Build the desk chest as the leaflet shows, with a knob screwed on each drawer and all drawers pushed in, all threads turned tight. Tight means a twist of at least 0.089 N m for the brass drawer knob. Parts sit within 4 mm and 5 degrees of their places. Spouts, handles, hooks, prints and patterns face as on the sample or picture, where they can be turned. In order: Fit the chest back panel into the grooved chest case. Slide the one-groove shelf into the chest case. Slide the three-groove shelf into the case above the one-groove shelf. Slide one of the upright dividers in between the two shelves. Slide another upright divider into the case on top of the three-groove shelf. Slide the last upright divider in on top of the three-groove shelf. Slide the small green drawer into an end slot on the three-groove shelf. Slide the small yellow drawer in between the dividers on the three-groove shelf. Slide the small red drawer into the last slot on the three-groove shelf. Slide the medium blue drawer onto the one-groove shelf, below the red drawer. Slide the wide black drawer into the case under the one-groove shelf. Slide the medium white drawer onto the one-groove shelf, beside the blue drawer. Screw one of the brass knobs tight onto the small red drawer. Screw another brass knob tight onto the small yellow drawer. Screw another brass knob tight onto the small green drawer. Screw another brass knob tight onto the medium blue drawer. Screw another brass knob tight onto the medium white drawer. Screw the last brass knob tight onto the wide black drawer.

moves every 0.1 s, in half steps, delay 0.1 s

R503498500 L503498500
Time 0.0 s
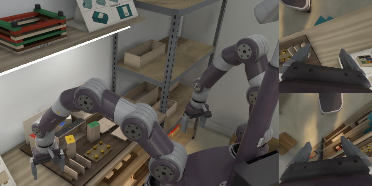C530 R581692504500600501412500453094e607579472 L431717445499600501412500453094e479610428

B503499503
B511495512
B523490524
B534486536
B544482547
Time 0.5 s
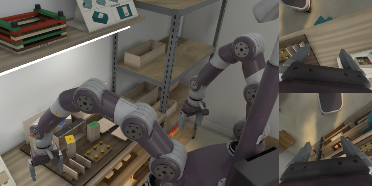C530 R576691509500600501414500449094e605579477 L429716443499600501414500449094e478610429

B553479556
B558478561
R500500500 B562477565
B563476567
B563477567
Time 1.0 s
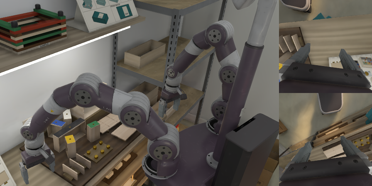C530 R551692536500600501427500432094e588579508 L421717441499600501427500432094e473610436

B559478563
B553480556
B546482549
B537485539
B526489528
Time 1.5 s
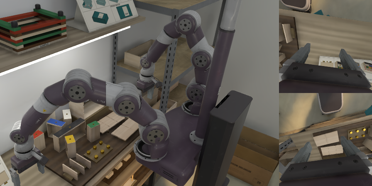C530 R522692555500600500442500418094e563579536 L414717435499600500442500418094e466610441

B514494515
hold
hold
hold
hold
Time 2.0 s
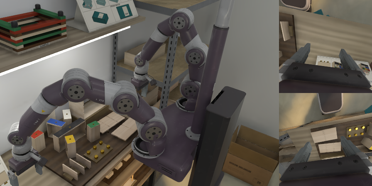C530 R517692557500600501445500416094e556579542 L414717433499600501446500416094e464610442

hold
hold
hold
hold
hold
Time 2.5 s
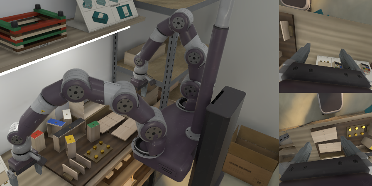C530 R516692558500600500445500416094e555579542 L413717434499600500446500416094e464610442

hold
hold
R503508501e500510500 L501508502e500510500
R503524501e500526500 L503522501e500526500
R504542500e498540501 L504540500e500540500
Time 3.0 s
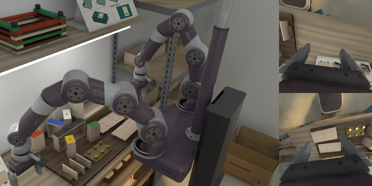C530 R516693557500600500445500416094e555580542 L413718434499600500446500416094e463611442

R504552500e493548503 L504550500e497548499
R503552501e493546503 L503550501e497550499
R503546501e496546502 L501544502e498548501
R503542501e502544499 L502540499e500544500
R504536500e505542497 L504534498e502540499
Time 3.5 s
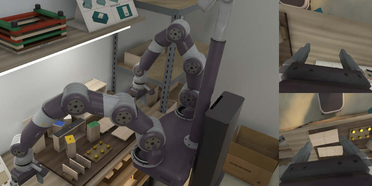C530 R516706557500600500445500416094e554591543 L413731434500600500446500416094e463623442

R504524500e511534495 L504524500e504532500
L503508501
hold
hold
hold
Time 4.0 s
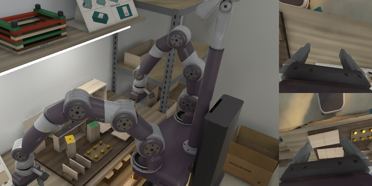C530 R517710557500600500445500416094e556598542 L413735434499600500446500416094e464629442

hold
R491502500502504504460 L499496507500504504460
R477502502502510510460 L495494513498508510460
R458504504504516518460 L489492523495514518460
R444504504505522524460 L483490534494522525460
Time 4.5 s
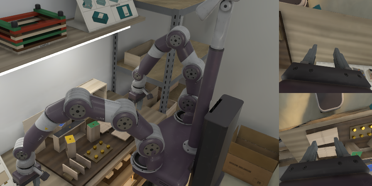C530 R513711558495600502442499419054e555598542 L412735435495600500443497418042e464628443

R435504503504526529460 L479490541492526530460
R434504504504526533486 L477488541492526530487
R435504503504524533500 L480486542494526529500
R435504503502526532500 L479486545494526529500
R435502503498526534500 L478486543492526530500
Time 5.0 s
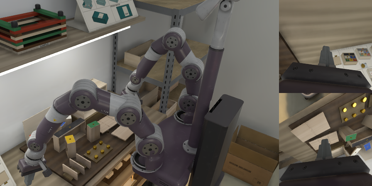C530 R496712558471595509427485433000e551600542 L406732445469595497429475434000e468623449

R434502504496524535500 L477486546492526530500
R433502502494524534500 L479484549494526529500
R432502501492524535500 L477484550492526530500
R434502500489524534500 L480484551492526530500
R434504500489524534500 L484488551492526530500
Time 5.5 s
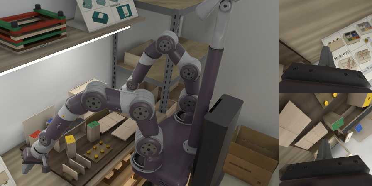C530 R478714559448584514422460452000e543605542 L399729458445583500426451454000e477627455

R430502501488522532500 L483488554494526529500
R431502503486522533500 L484488556495528527500
R435500503487520530500e475520503 L484488551497526523500e521534508
R443500504492518526500e462530500 L486488546499522522500e503516507
R444500504494518525500 L485486544499520522500e491504509
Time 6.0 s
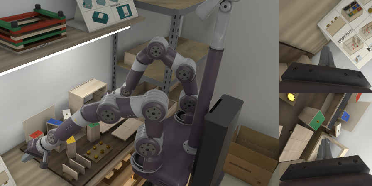C530 R460715560431570517428436472000e534612543 L394725472428568512432432473000e490641458

R437500507496522528500 L484484551497524526500e481498511
R429502509496526530500 L482486561497528528500e475502514
R425500510496528530500 L481482564496528528500e472504515
R427500509496528530500 L482482566496528528500e473510517
R427498509495526533500 L480480566496528530500
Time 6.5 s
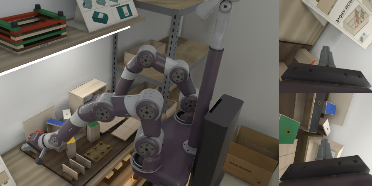C530 R442715562421553530442419490000e522623540 L389721486418551527445417490000e486642461

R425496510494526534500 L480480571495528531500
R425496510494524534500 L479478574494526529500
R428498511494524534500 L479480574494526529500
R428496511494522534500 L479480574494526529500
R433496511492520530500 L481482568493524528500
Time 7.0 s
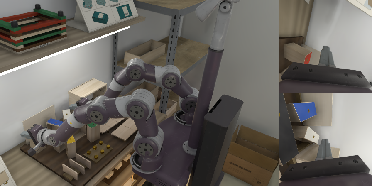C530 R422715565417531546467406505000e511638536 L383717504416530544469405505000e481649465

R451496507495514522500 L485486553494518520500
R471496504497508517500 L492490535497512512500
R490496502500504509500 L500492515499506507500
R500496500
hold
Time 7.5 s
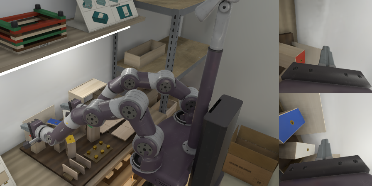C530 R413715566418521553482402511000e506650534 L380714514418521553483402512000e477655468

hold
hold
hold
R503496503 L503496501
hold
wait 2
